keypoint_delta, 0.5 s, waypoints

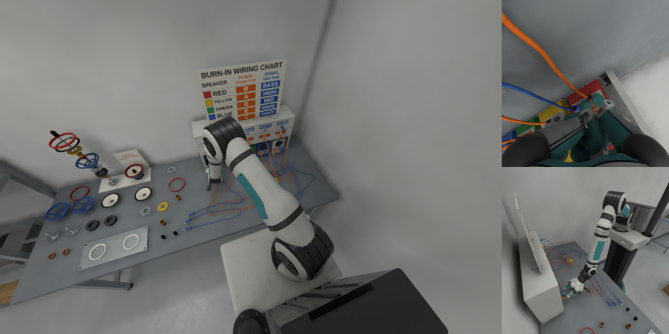R -230 876 635, -22 72 66, -23 -70 68, 35, tips 0 38 62, -17 12 75, 11 15 147, -11 15 147, 12 1 76. Base. Camera 918, 0 80 61, 100 0 0

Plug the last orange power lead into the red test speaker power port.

R499504502500497502502503496t500497525i523486448m500500500r500500500l483504444 B501500500
